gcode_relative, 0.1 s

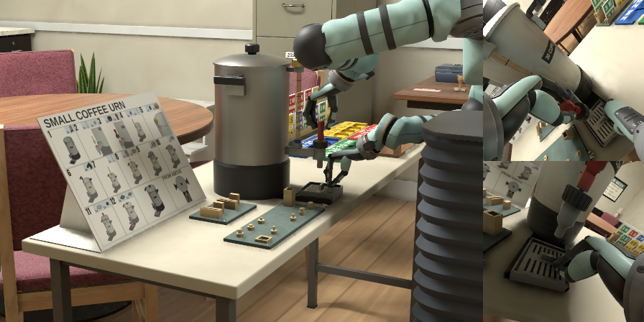R 412 13 32, 24 30 -92, 96 -22 18, 0, tips 12 37 101, 21 39 104, 4 40 103. L 430 40 187, 0 0 -100, -100 1 0, 22, tips 13 -22 104, 20 -56 105, 5 -57 105. Base. Camera -286 1744 548, 47 -85 -24, -88 -48 0

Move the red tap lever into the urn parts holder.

T1 M100 (middle) -0.9 1.1 0.2
T2 G91 G1 X0.0 Y0.0 Z0.0 A0.0 B0.0 C0.0 S16.6
T2 M100 (thumb) -0.1 -4.1 0.0
T2 M100 (index) 0.0 4.0 0.0
T2 M100 (middle) 0.0 4.0 0.0
